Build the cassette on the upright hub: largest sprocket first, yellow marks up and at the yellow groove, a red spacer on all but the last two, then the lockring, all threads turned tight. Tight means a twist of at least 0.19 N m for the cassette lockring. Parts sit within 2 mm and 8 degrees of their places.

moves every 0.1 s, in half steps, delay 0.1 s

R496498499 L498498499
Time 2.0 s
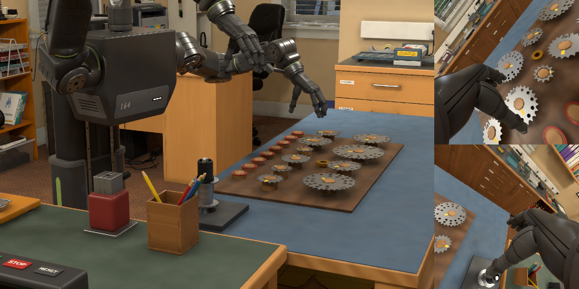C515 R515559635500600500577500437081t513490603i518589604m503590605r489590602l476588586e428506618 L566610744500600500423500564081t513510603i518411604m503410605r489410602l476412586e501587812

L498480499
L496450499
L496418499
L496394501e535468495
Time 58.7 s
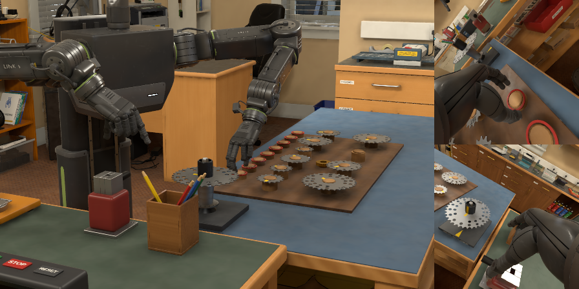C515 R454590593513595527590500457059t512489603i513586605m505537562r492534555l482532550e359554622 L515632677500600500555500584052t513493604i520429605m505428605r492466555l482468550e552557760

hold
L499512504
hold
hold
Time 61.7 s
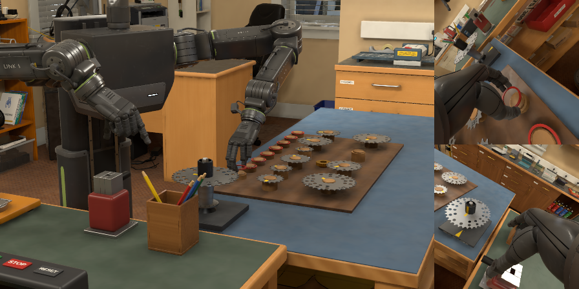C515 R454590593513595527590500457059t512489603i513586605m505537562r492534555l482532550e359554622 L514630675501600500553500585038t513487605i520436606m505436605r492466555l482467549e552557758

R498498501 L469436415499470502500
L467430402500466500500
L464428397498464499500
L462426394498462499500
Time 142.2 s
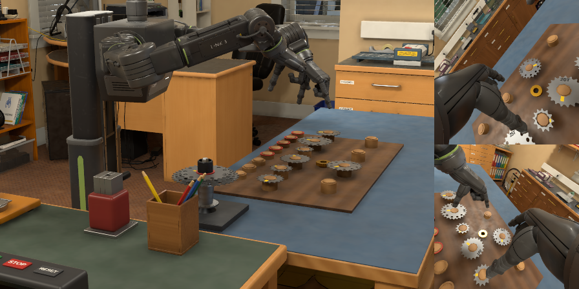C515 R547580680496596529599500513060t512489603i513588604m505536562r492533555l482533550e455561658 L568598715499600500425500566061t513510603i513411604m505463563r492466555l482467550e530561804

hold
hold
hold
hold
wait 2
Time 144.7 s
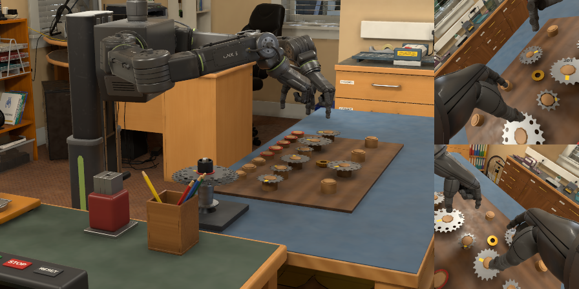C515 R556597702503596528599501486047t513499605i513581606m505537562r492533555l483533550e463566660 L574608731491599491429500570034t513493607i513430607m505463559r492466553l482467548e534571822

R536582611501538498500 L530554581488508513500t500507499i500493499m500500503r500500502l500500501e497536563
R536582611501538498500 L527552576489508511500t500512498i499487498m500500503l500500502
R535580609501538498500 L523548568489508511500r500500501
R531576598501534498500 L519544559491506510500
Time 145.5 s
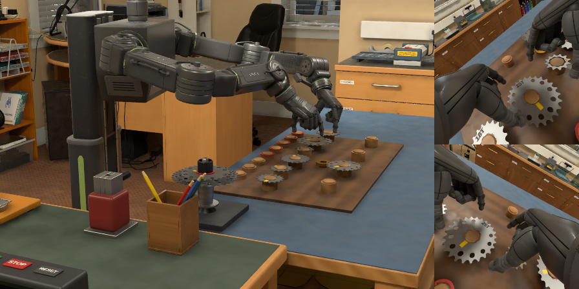C515 R567623733514596526587501450049t513497604i513582605m505537563r492533555l483533550e487577679 L582624751478596481434500575049t513503605i512419605m505463562r492467555l482467550e533583838

R501520511
hold
R498502501
hold
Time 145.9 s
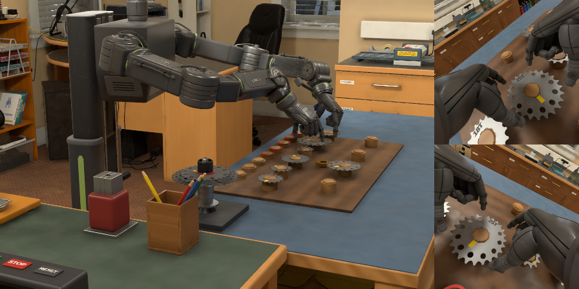C515 R568627736516596525585500447049t513497604i513582605m505537563r492533555l483533550e489580682 L582627752477595480434500576049t513503605i512419605m505463562r492467555l482467550e532584839

hold
L498498499
R498500501 L498500499
R498512501 L498512499
R498524501 L500524500
R498530499 L500530500
R498528499 L498530499
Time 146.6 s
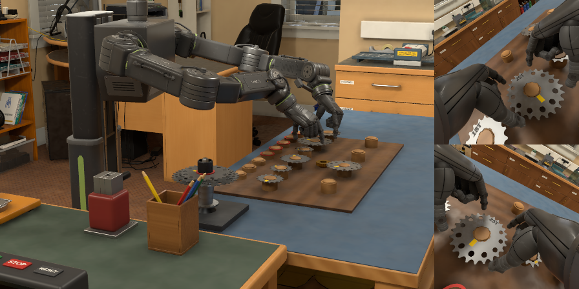C515 R568629736516596525585500447049t513497604i513582605m505537563r492533555l483533550e489581682 L582629752477595480434500576049t513503605i512419605m505463562r492467555l482467550e532585838

R498520499 L498520499
hold
hold
hold
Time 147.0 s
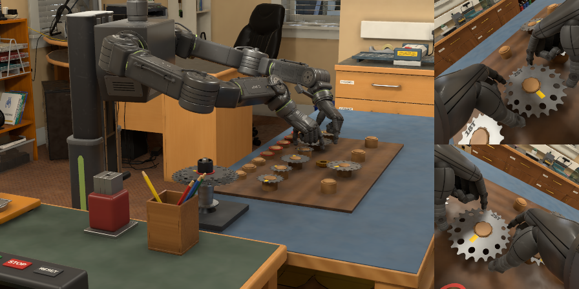C515 R568633736516596525585500447049t513497604i513582605m505537563r492533555l483533550e488583683 L583633752477595480434500576049t513503605i512419605m505463562r492467555l482467550e532587838

hold
hold
hold
L496500499
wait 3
R501498504 L495498496
R502498507 L493498494501502498500
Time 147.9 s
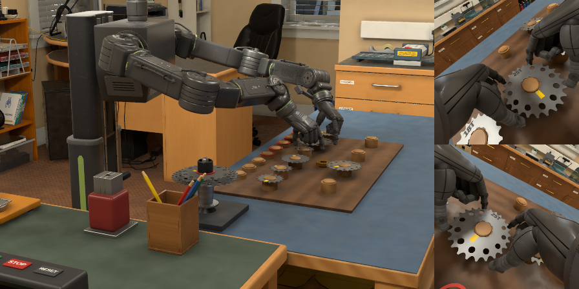C515 R568633736516596525585500447049t513497604i513582605m505537563r492533555l483533550e488583683 L582633752477595480434500576049t513503605i512419605m505463562r492467555l482467550e532587837

R504500509 L489496493
R504496507 L489494493
R504484507e509488506 L491482495500500500500
R503470503498496499500i500499500 L495468496500496500500
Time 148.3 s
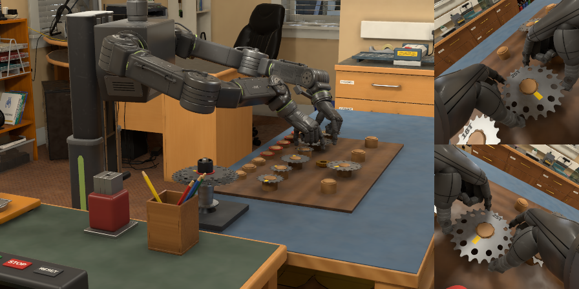C515 R569633737515596525585500447050t512497604i512582605m505537563r492533555l483533550e489583684 L581633751478596481435500576050t512504604i512418605m505463562r492467555l482467550e532587837

R505454497499486498500 L492454498500486500500
R507446489500474500500t502501501 L490446497500474500500t502498500i501501500
R509442484500464500500 L486444496500464500500
R511446482500458500500t503502501i501498501 L486444496500458500500t503497500e506466514
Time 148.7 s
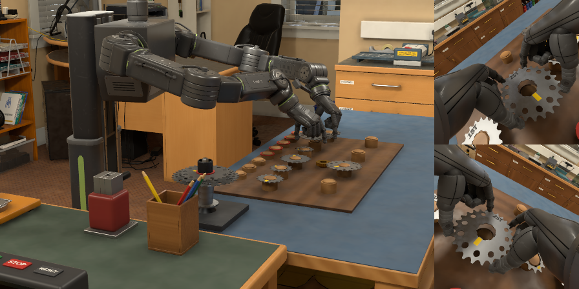C515 R570627736514596525588500452051t511496604i512582605m505537563r492533555l483533550e489580682 L581627750479596480431500572051t511505604i512418605m505463562r492467555l482467550e532585839

R513446483500454500500 L485446496500454500500t503497501i501502501e506468510
R515448483500454500500t503503501 L485448496500452500500t503496501e505470505
R515448483500454500500 L483450493500452500500t504496501e505472497
R514448485501454498500t502506501i501494501m500500498r500500499l500500499 L483450493498452499500e507472489
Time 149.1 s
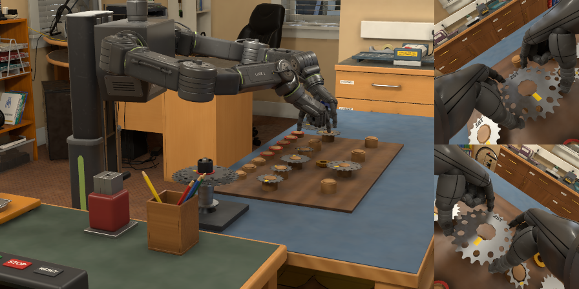C515 R572619733507596528597500474051t511496604i512582605m505537563r492533555l483533550e487574679 L579619750484596476416500554051t511504604i512418605m505463562r492467555l482467550e533580841

R514448485501454498500m500500497r500500498l500500498 L482450491498452499500t504496501
R514448487501454498500t502505501i501495501r500500497 L482448491498452499500t504496501i501503500
R515448490500454500500m500500497l500500498 L482448489500454500500
R515450490500454500500 L482448489500454500500t504495501e507462467
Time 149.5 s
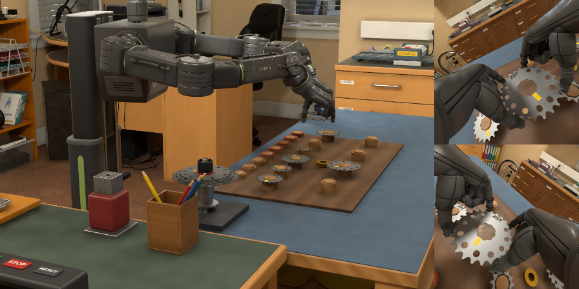C515 R575610730499596529600500503050t511496604i512581605m505537560r492533553l483533548e487570678 L577611748492596472404500527051t512504604i513418605m505463562r492467555l482467550e534574839

R515450492502452501500 L483448487500452500500e506450462
R512450493502452501500m500500499r499501499l500501499 L481448486500452500500t504495501e506440456
R512450495500452500500 L481448485501452498500t504495501
R511452497500456500500 L483450485501456498500
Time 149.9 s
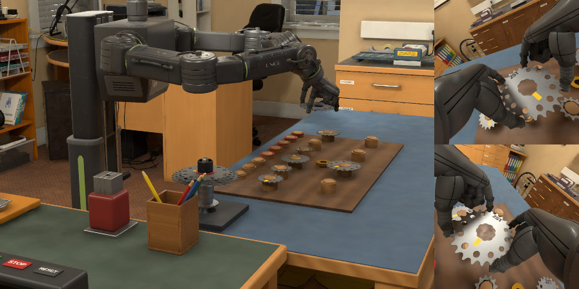C515 R577604729492596528597500525050t510496605i512581605m505537558r492534552l482533547e489569681 L575604747498595470400500505050t512504604i513418605m505463562r492467555l482467550e535569835

R506464500500468500500 L488462491500468500500t504495501i501503501e498434462
L493478496500480500500e497446474
R497492503500492500500 Lt504495501e497468487
Li501504501
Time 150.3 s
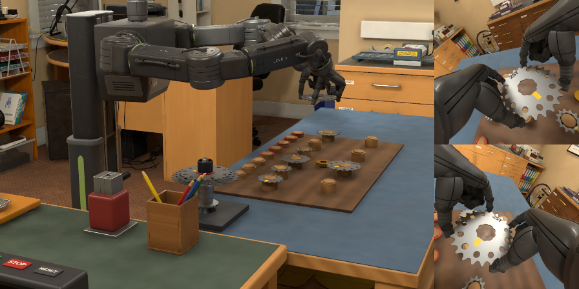C515 R579597728487596526590500543050t510496604i512581605m505537558r491534552l482534547e493567685 L573598745504596471401500486050t513503604i513418605m505463562r492467555l482467550e535559830

R497500503t504505501i500496501m500500499 L498496499t504494501
Li500504501
hold
hold
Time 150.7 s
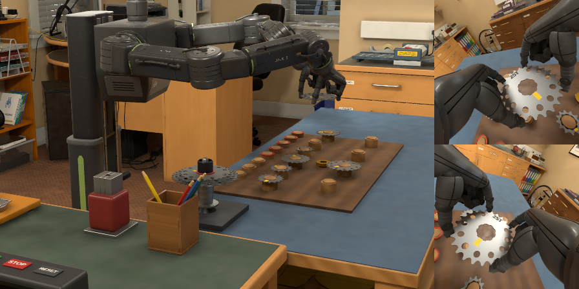C515 R579597728487596526589500545050t510497604i511581606m505537557r491534552l482534547e493567685 L573597745505596471401500484050t513503604i513418605m505463562r492467555l482467550e535557830

B501498494
B502495484
B504492473
B505489462
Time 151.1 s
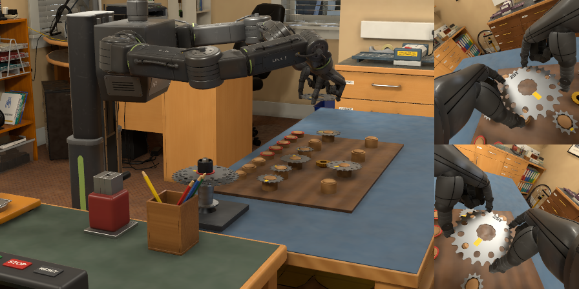C515 R578597724488596526590500543050t510496604i511581606m505537557r491534552l482534547e491567683 L572597741504595470401500486050t513503604i512418605m505463562r492467555l482467550e536557826

B506485452
Li501505501 B508482443
Lt504494501 B509481436
B509479430
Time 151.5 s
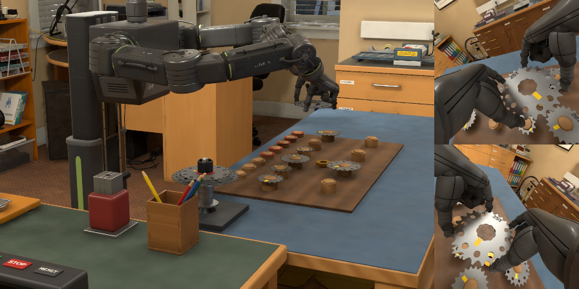C515 R567597692492596528596500527050t510496604i511581606m505537557r491534552l482534547e471567664 L564597710499596470400500503049t513503604i512418605m505463562r492467555l482467550e543557796

B509477426
B509476423
Rt505505501 B509476422
Li502505501 B510477423
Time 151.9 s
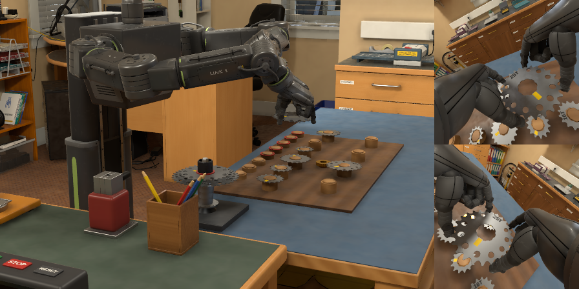C515 R542597652499596529600500505050t510496604i511581606m505537557r491534552l482534547e443567646 L544597670493596472403500525049t513503604i512418605m505463562r492467555l482467550e542557758

B510478426
B509479431
Li501505501 B508480437
B507483444
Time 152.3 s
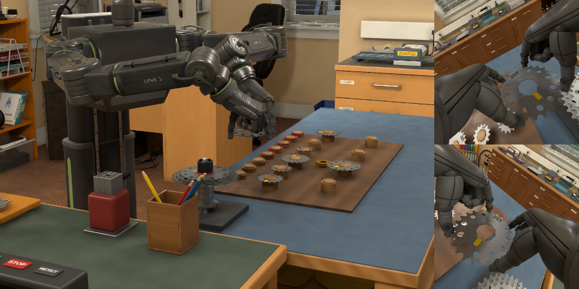C515 R515597622505596529599500485050t511496604i511581606m505537557r491534552l482534547e420567637 L520597640487596474410500544049t513503604i513419605m505463562r492467555l482467550e537557732

B506486453
B505489463
B504492473
Lt503494501 B502495484
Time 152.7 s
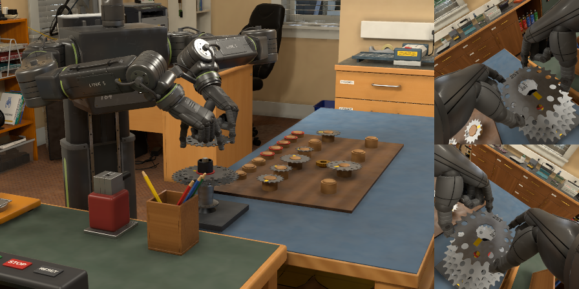C515 R490597604509596528596499471050t511496604i511581606m505537557r491534552l482534547e399567633 L498597621484596476417500556049t513503604i513419605m505463562r492467555l482467550e529557709

hold
Li500505501
hold
hold
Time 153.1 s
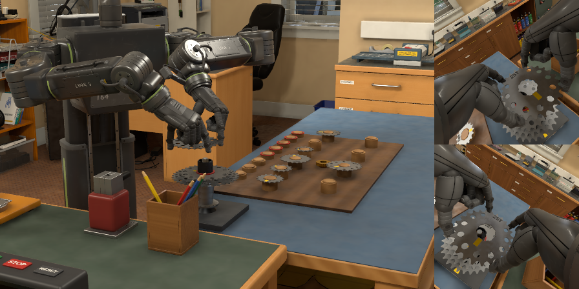C515 R486597602510596528595500468050t511496604i511581606m505537557r491534552l482534547e395567633 L494597618483596476419500559049t512503604i513419605m505463562r492467555l482467550e527557705

hold
hold
hold
Li501505501
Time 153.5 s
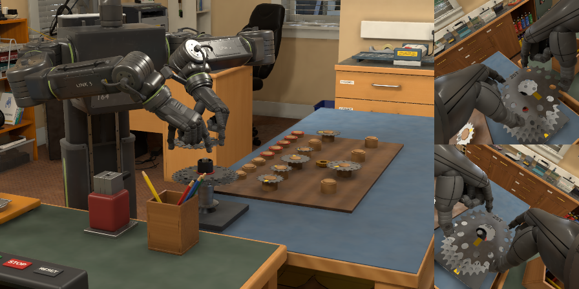C515 R486597602510596528595500468050t511496604i511581606m505537557r491534552l482534547e395567633 L494597618483596476419500559049t512503604i512419605m505463562r492467555l482467550e527557705

hold
Lt504493501
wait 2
R513498512498502499500 L516500511498502499500e513492514
R528502520496504499500 L530506519496504499500e522482525
R529522522494504498500 L532524519494504498500i502505501e524482527
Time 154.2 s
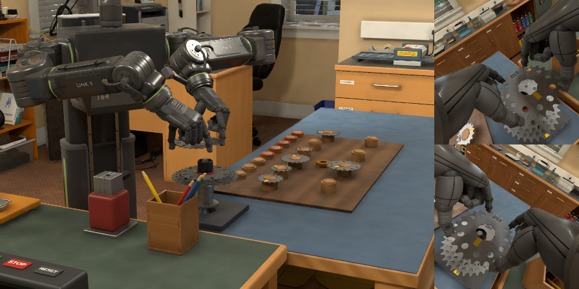C515 R487597602510596527595499468050t511496604i511581606m505537557r491534552l482534547e396567633 L495597619483595476419501559048t513502604i512419605m505463562r492467555l482467550e527557705

R524544519 L525542515e516488519
R513554514 L514550508e506494508
R506550508 L505546504500502500500t503495501e498492499
R500536506 L501532502e495490496
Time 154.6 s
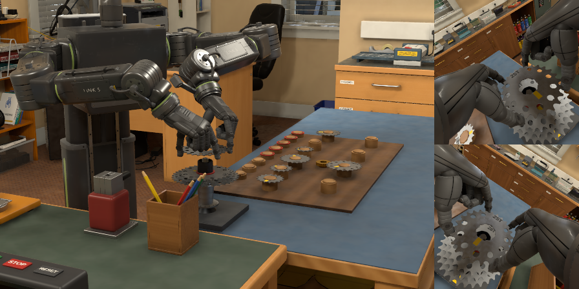C515 R490603604511596525594498467050t512496604i511581606m505537557r491534552l482534547e397569633 L499604621483595474420502560047t513501605i513419606m505463562r492467555l482467550e530554709

Rt502505501i501497500 L499518502
R500508506499502502500 Li501504500
Lt503496500
R500502506
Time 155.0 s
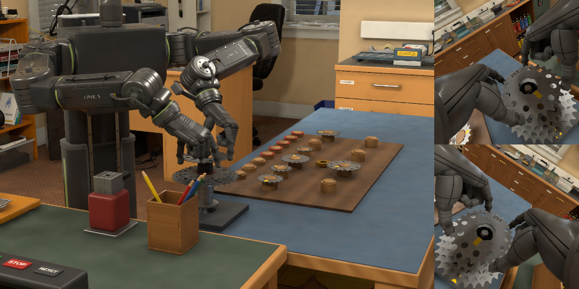C515 R490606604511596525594498466050t511496604i511581605m505537557r491534552l482534547e397572633 L499607621483595474421502561047t513501605i513420605m505463562r492467555l482467550e530553709

hold
Rt502504501i501499501m500500501 Lt502497501
R498502506501500502500t502503501 L498500501501498502500i500503501
R500504506503500503500m500500502r500500501l500499501 L497502503
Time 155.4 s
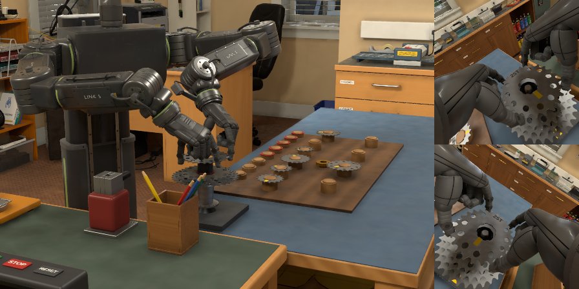C515 R491606604511596525594498466051t511496604i511582605m505537558r491534552l482534547e397571633 L499607621483595474421502561047t513501605i513420605m505463562r492467555l482467550e530553709

R500508506t503505501i501496501m500500501 L499506504
R500512506r500501500 L499508504
R500514506m500500499l500500499 L499510502t503497500i501503501
R498514506 L499512502
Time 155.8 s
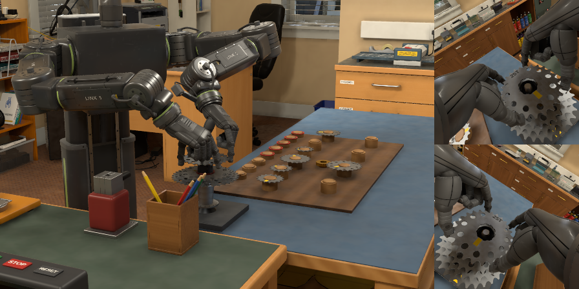C515 R491607604510596526594499466050t510496605i511581606m505537559r491535552l482533547e398572633 L499608621482595475420501560048t513501605i512419605m505463562r492467555l482467550e530553709

R498516506r500500499 L498514501
R498520506 L498516501t502498500
R498520506 L498518501
R498518506 L500516500
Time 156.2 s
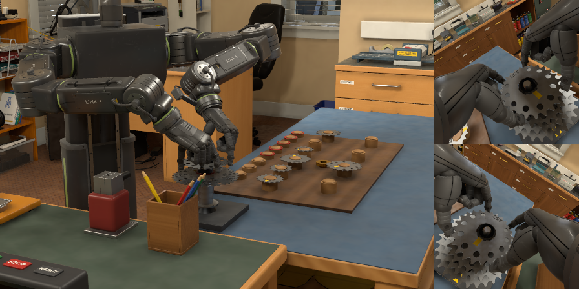C515 R491610604510596526594499466050t510497604i511581606m505537558r491535551l482533546e398573634 L499610621482595475420501560048t513502604i512419605m505463562r492467555l482467550e530555709

L500512500
R498508506
hold
L498498501
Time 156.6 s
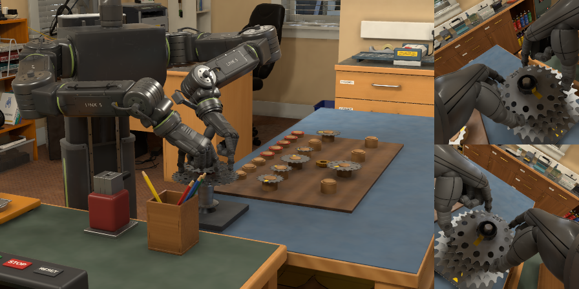C515 R491611604510596526594499466050t511497604i511581606m505537558r491535551l482533546e397574634 L499612621482595475420501560048t513502604i512419606m505463562r492467555l482467550e530556709

L498498501i501502500
hold
Rt503504501 Lt502498501i501499501
R498500501t501501500i500499500 L499498504t502504500i501493499
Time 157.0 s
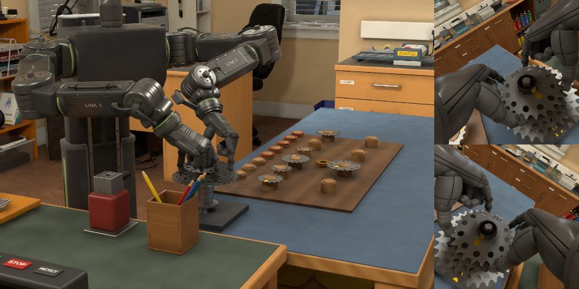C515 R491612604510596526594499466050t511497604i511581606m505537558r491535551l482533546e397574634 L499612621482595475420501560049t513502604i513419605m505463562r492467555l482467550e530556709

R496500499t500499500i500501500 L502498509t503505499i502492498
R495500496t500498500i500502500 L503498511t502505499i501493498
R493500494t500498500i500502500 L505496512t501504499i500495498
R492496490t501495499i501505499m500500502r500500501l500500501 L508492517t498504500i499497499
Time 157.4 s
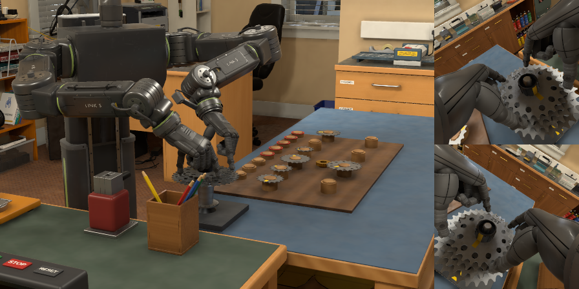C515 R490612604510596526594499466053t511495604i511584605m505537558r491535551l482533546e397574634 L499612622482595475420501560057t515508604i514412604m505463562r492467555l482467550e531556709

R490486485t501495499i501505499m500500503r500499502 L509484519
R492466485t501496499m500500503r500499503l501500503 L507462519t498502500
R492444490t501498499m500500503l501499502 L505442514e505466514
R495432495t501499500r500500502l501500502 L503428511t499500500e499450512
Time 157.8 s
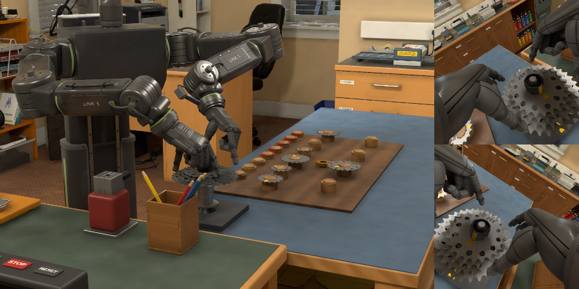C515 R489608601510596526594500466060t512490603i512588604m505537561r492534554l482533549e398573634 L501608624482595475420501560061t513511603i513411604m505463562r492467555l482467550e533554712

R496430499 L502428509e493440511
R498448501r500500501l500500501 L500446506e492454506
R498470501
L499486502
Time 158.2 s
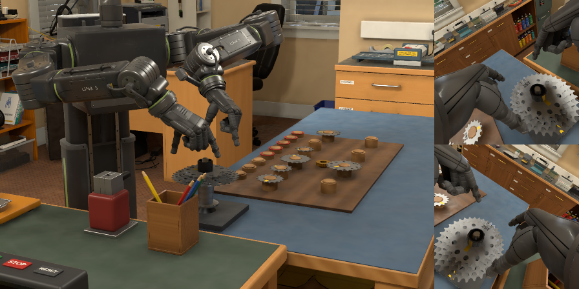C515 R489599601510596526594500466061t512489603i512589604m505537562r492534555l482533550e398568633 L501599625482595475420501560061t513511603i513411604m505463562r492467555l482467550e532546714

hold
hold
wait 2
Li501500500m500500504
Li503500500m499496519
